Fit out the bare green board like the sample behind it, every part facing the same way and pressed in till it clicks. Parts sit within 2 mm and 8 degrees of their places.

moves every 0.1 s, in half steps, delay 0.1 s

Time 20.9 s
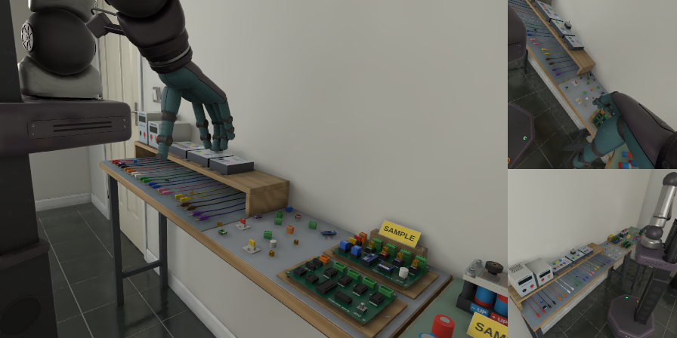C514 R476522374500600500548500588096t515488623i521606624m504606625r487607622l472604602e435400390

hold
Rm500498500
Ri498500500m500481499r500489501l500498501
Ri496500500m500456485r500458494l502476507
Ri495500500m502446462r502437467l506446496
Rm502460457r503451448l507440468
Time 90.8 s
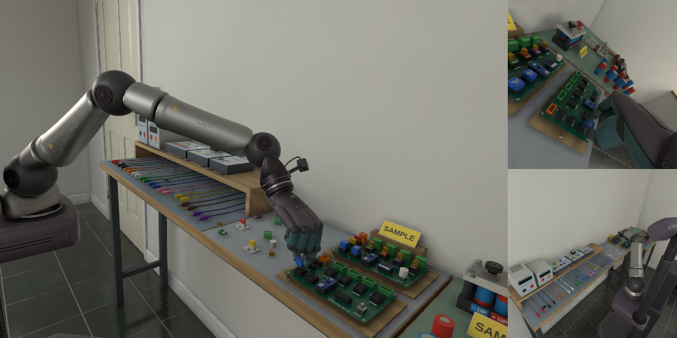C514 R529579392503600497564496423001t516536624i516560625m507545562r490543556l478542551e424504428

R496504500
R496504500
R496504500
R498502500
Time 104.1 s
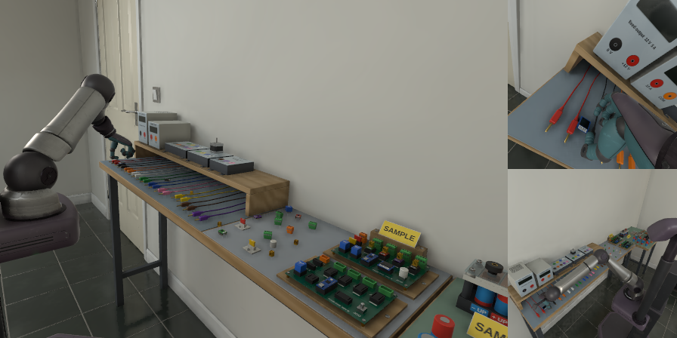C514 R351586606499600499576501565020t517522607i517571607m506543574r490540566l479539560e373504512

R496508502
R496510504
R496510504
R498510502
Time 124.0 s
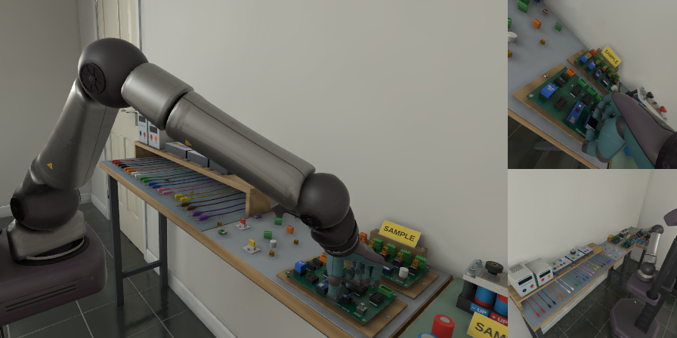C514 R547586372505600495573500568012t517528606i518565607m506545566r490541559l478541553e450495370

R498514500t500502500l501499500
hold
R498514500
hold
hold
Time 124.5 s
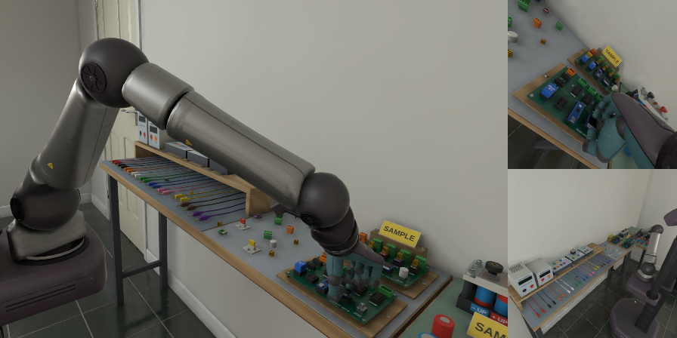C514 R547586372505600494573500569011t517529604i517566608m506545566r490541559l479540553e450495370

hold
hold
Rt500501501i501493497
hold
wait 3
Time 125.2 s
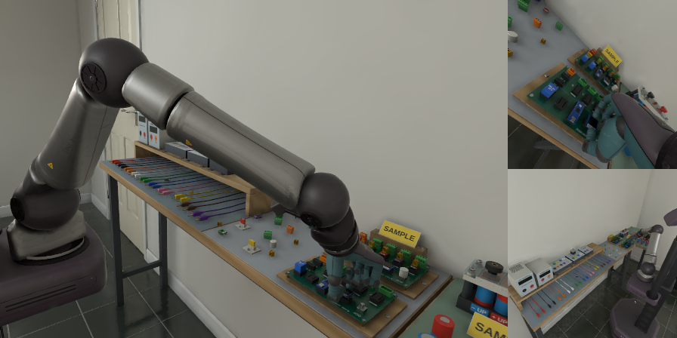C514 R547586372505600494573500569011t517529605i517566608m506545566r490541559l479540553e450495370

hold
R498514500502500498500
R496512500504500496500
R496512498507498493500
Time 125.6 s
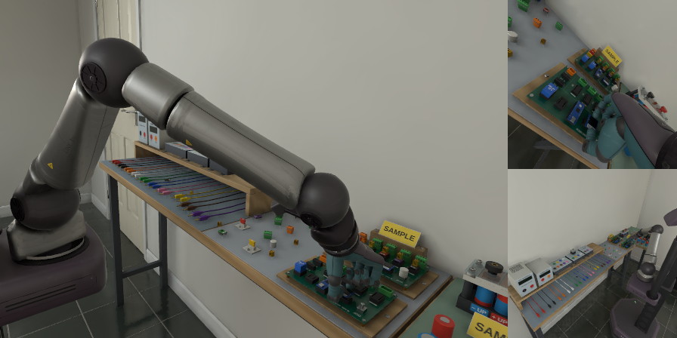C514 R547586372505600494573500569012t517529605i517566607m506545566r490541559l479540553e450495370

R496512498509498493500
hold
hold
hold
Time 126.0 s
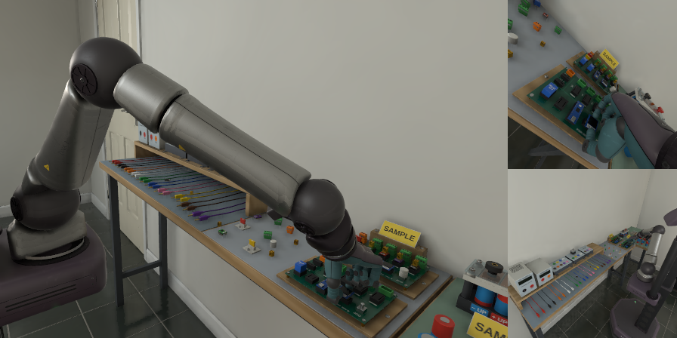C514 R547586372510600499572494569012t517528605i517566607m506545566r490541559l479540553e448495367

hold
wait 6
R496514500500500500500t499501501i501493498
R496516500
R496518500502500498500
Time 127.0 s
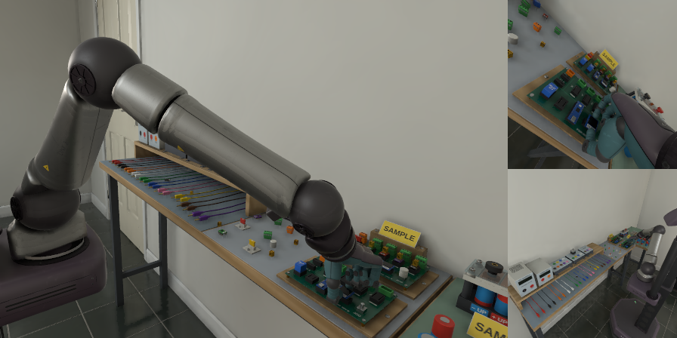C514 R547586372510599499572493569012t517528605i517566607m506545566r490541559l479540553e448496367

hold
hold
hold
hold
hold
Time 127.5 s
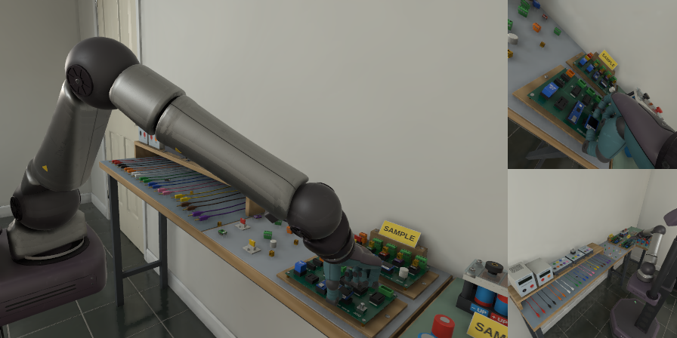C514 R547586372511599500572492569012t517528606i518565606m506545566r490541559l479540553e448496366

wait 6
R498516500498500504500
R498516500495500506500
R498514500493500507500
R498514500493500507500
R500506500495500506500t501503498i500497500
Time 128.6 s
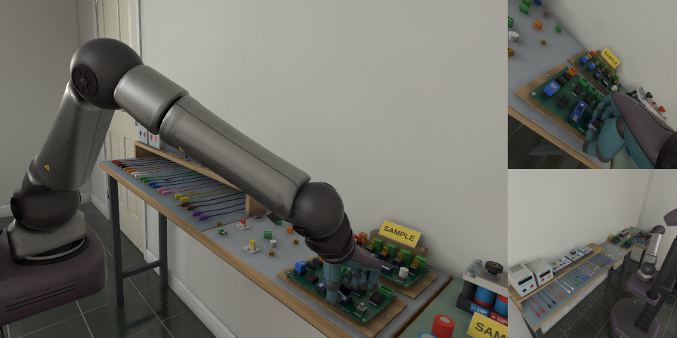C514 R547588372508600498572496569009t516529606i518561606m506545566r490541559l479540553e448496367

Rt501504499i500498501
Rt501503499
Rt500502500i500497500
Rt500502500i501495499
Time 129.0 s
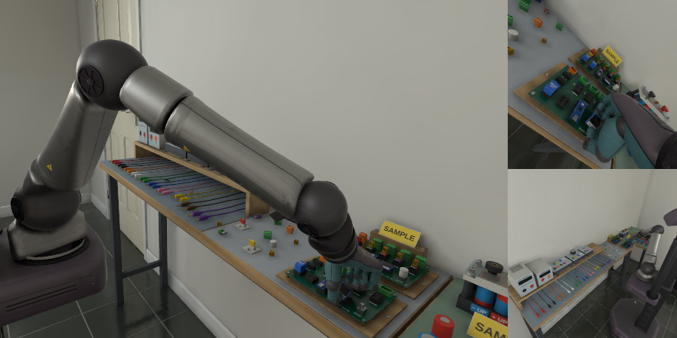C514 R547588372506600496573498569006t518531605i518560607m506545566r490541559l479540553e449496368

R498498500t500502500i501495498
Ri501495498
Rt500503499i501494497
Rm500500499r500501499l500501499
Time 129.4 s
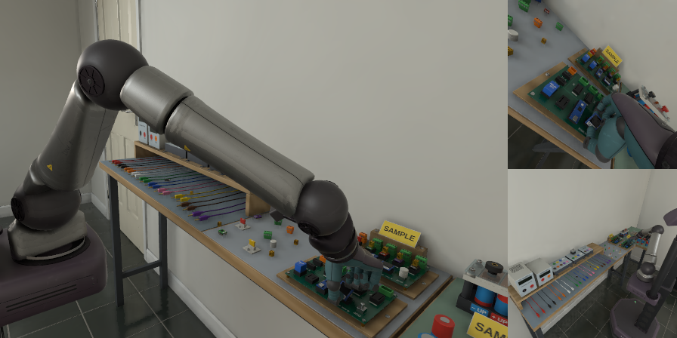C514 R547588372506600496573498569004t518533606i518559607m506545566r490541559l479540553e450496369

Rt500503499i501493497
Rm500500498r500501498l500501499
Rl500500499
Rt500503499i502493496
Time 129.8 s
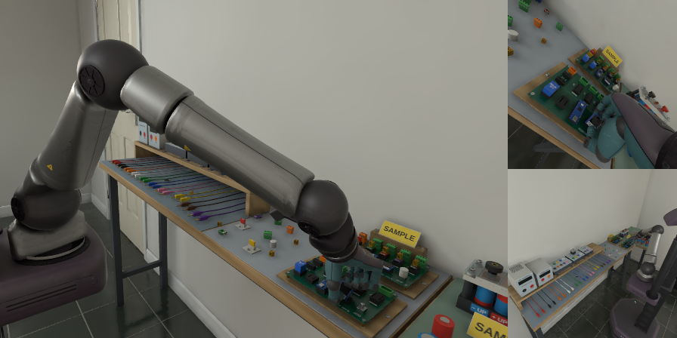C514 R547587372506600496572498569004t518533606i518559608m506545564r490542557l478542552e450496369

Rm500500499r500501499l500500499
Ri501492496
hold
Ri501493496
hold
Rr500500499
hold
Ri501492495
hold
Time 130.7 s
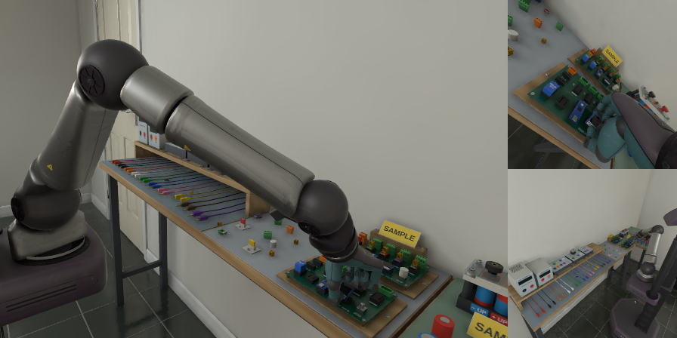C514 R547587372506600496573498569003t518533606i518559608m506545563r490543556l478542551e450496369

hold
Rt500502499
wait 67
R498500500
Ri501494497
Rt500501500i501498499
Rt500499500i500501500
R500500502t500498500i500502500
hold
R500496502
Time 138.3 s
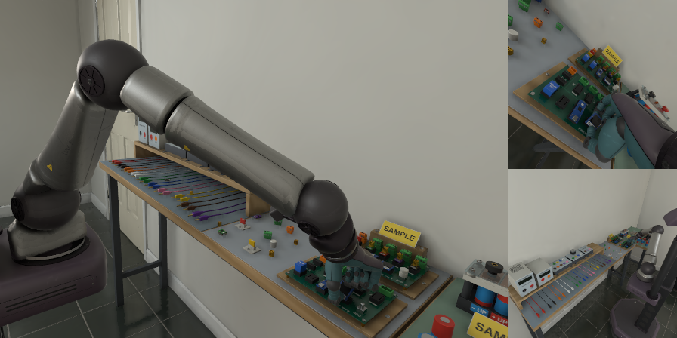C514 R547588372506600496573498569005t517532606i518560608m506545563r490543556l478542551e450496369

hold
hold
Rt500501500i500501500m500499503r500499502l500500501
Rm500500506r500497503l500500503
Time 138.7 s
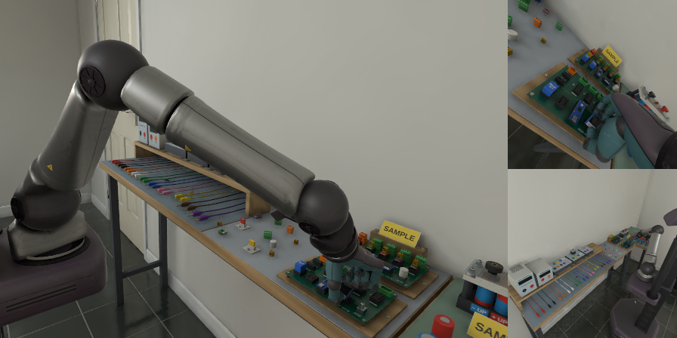C514 R547588372506600496573498569006t517531606i518561608m506545563r490543556l478542551e450496369

Rm500499507r500498506l501499503
hold
Rm500500502l500500502
Rm500500502r500500502l500500502
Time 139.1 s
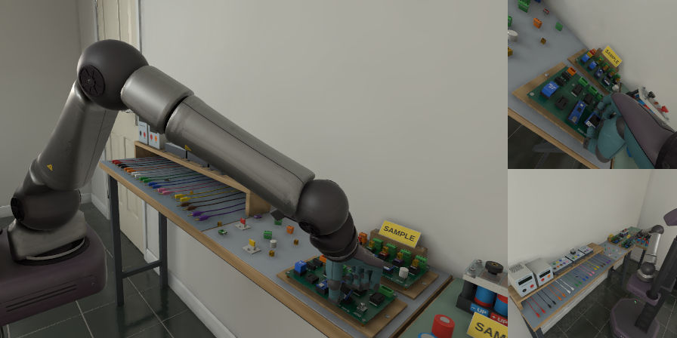C514 R547587372506600496573498569005t517532606i518562608m506543570r490540561l478541554e450496369

Rt500500501
hold
Rl500499501
hold
Rl501499501
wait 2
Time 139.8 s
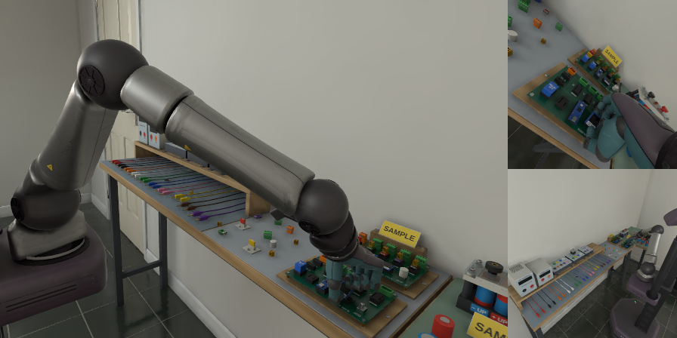C514 R547587372506600496573498569005t518532607i518562608m506543571r490540563l479539557e450496369

hold
R498498500
R496496500m499500500
hold
R496494500
hold
Rm501500501r500500501l500500501
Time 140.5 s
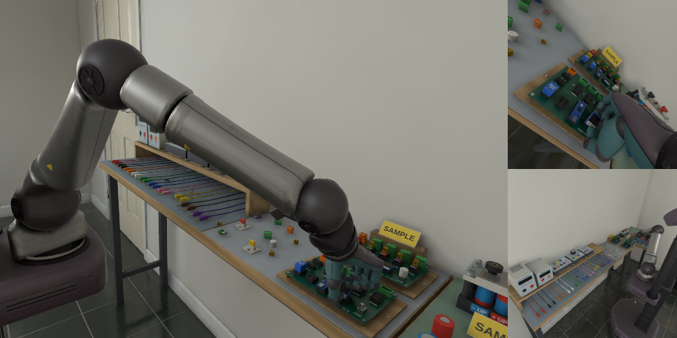C514 R547587372506600496573498569005t518532607i518562608m506543572r490540563l479539557e449496369

Rm501500502r500500502l500500502
Rr500500502
Rm500500502
Rr500500501
hold
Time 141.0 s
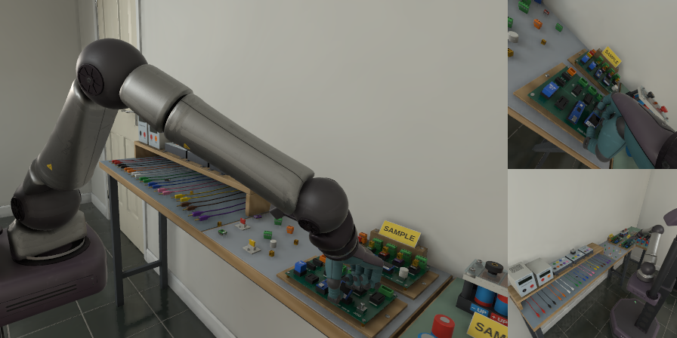C514 R547587372506600496573498569005t518532607i518562608m506543574r490540566l478539559e449495369

hold
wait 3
Rt499489501i498511500
hold
hold
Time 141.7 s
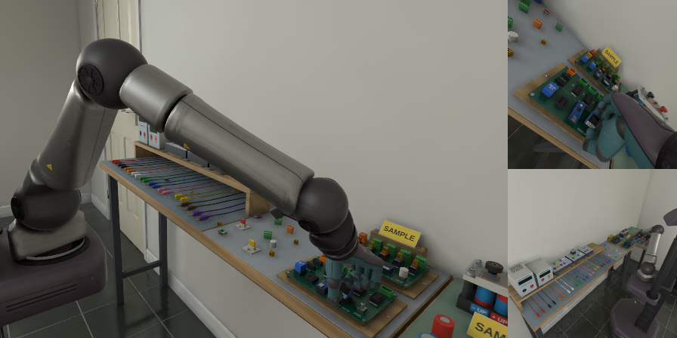C514 R547587372506600496573498569014t517527608i517568608m506543574r490540566l478539559e449495369

Rt500497499
hold
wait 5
R498490500
R498478500
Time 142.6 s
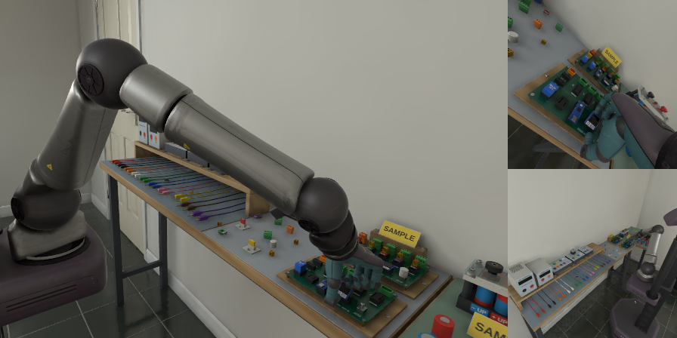C514 R547587372506600496573498569022t517521607i516573608m506543574r490540566l478539559e449495369

R498464500
R496454502
R496458502502508500500
R496472500504524498500
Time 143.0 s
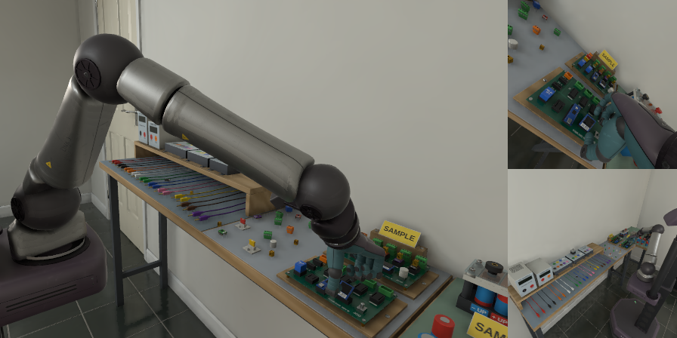C514 R547581372506600496573498569022t517521607i516573608m506543574r490540566l478539559e448494370

R498486500506542499500
R496494500510556499500
R496494500510564499500
R496494498512568499500
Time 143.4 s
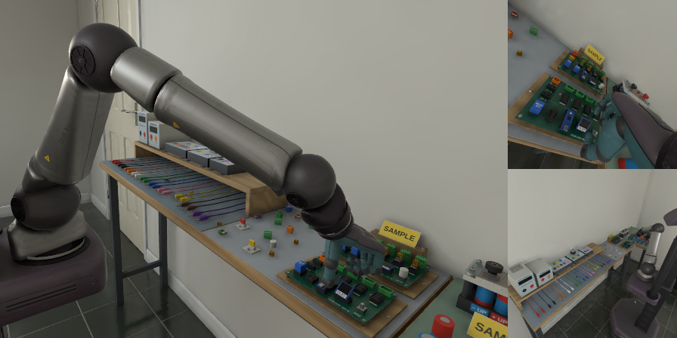C514 R547578372506600499588495548022t517521607i516573608m506543574r490540566l478539559e444490374

R496494500512570499500
R496494500512572499500
R496494500510572499500
R496494500510570499500
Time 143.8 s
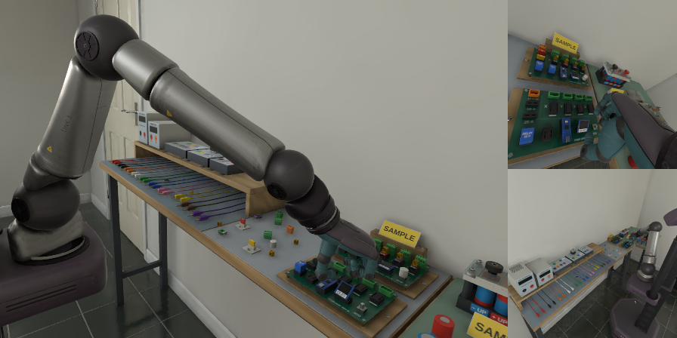C514 R546578372507600504600493506022t517521607i516573608m506543574r490540566l478539559e441485383

R496494500512570499500
R496494500512570499500
R496494500512570501500
R496496500510572501500
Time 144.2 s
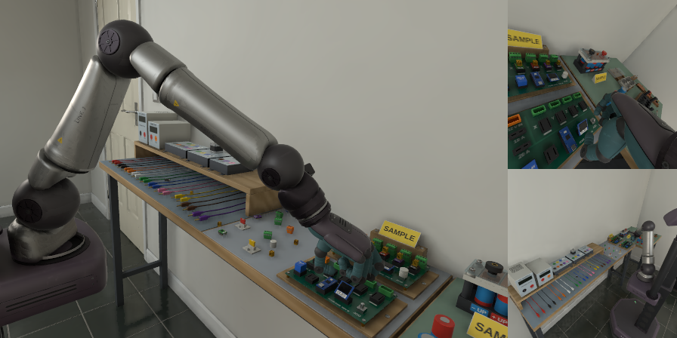C514 R546577372509599508593494464022t517521607i516573608m506543574r490540566l478539559e442484399

R496496498512570499500
R494496497513566495500
R492500497520552484500
R488510495529532469500
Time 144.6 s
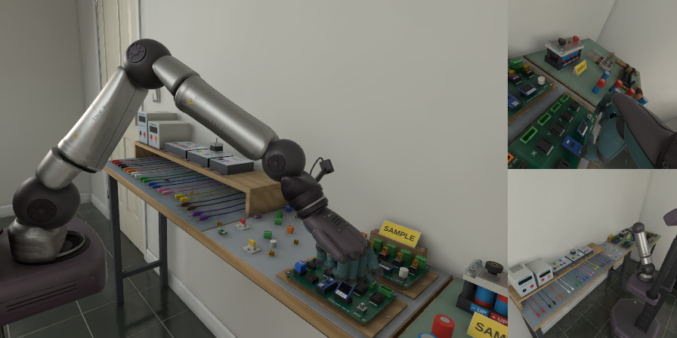C514 R546577372515598511571497429022t517521607i516573608m506543574r490540566l478539559e446488419

R487516493532516461500
R487516491528508465500
R490512495521504472500
R492512497516502475500
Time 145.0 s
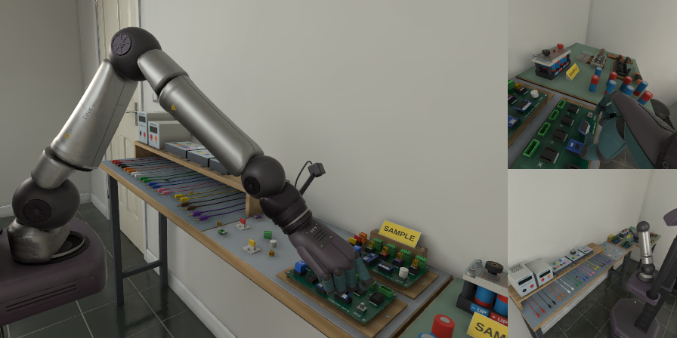C514 R545579371536590525562497422022t517521607i516573608m506543574r490540566l478539559e442484411

R492510497514502477500
R492506497514502477500
R494502499514502481500
R496502502512500485500
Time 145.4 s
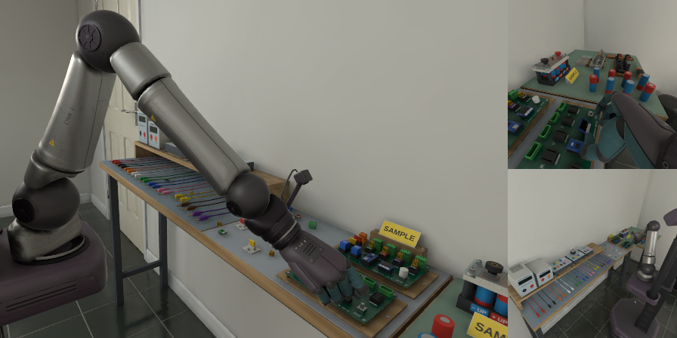C514 R544581371548581532560496420022t517521607i516573608m506543574r490540566l478539559e438482391

R498500502507500491500
hold
hold
hold
